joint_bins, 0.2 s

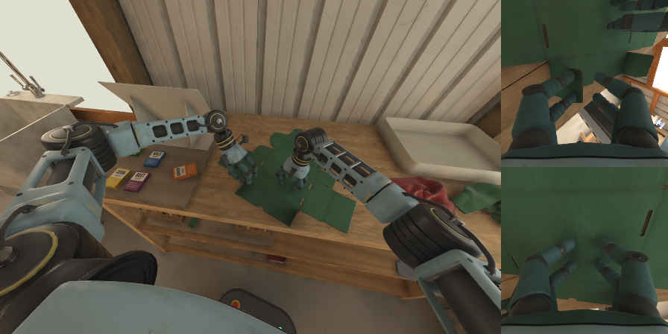R joints 70 1 -75 56 -111 84 -25, 545 41 872, 3 13 -99, -22 -97 -13, 29, tips 18 -21 131, 19 24 132, -19 23 132, -19 -21 131. L joints 80 59 -90 95 -64 69 -74, 469 183 924, -11 -53 -84, -18 -82 54, 27, tips 19 21 131, 19 -22 131, -19 -21 131, -19 21 131. Torso joints 698. Base. Head 22 48. Camera 126 32 1396, 62 25 -74, 38 -93 0

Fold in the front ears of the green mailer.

133 149 134 171 134 146 148 74 128 128 128 128 126 128 128 127 128 128 128 128 139 135 121 153 90 124 157 58 128 128 128 128 129 128 128 128 128 128 128 128 128 128 128 128 128 128
